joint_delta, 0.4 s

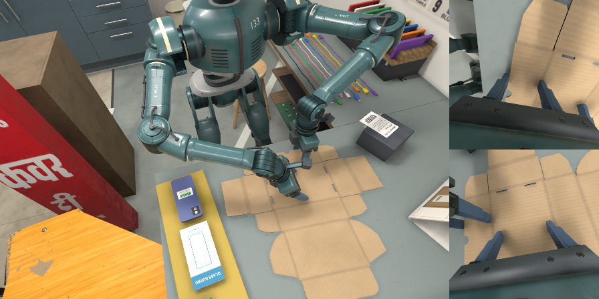R joints 77 22 -90 80 -85 50 -29, 527 38 18, 10 58 -81, 99 -16 0, 89. L joints 100 31 -116 108 -93 66 -23, 427 104 15, 9 -1 -100, 98 -18 9, 59. Torso joints 320. Base. Camera 801 -260 724, -57 15 -81, 34 94 -7

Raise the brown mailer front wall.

R495495491498494500501501 L517504511497490502502497 B500500500
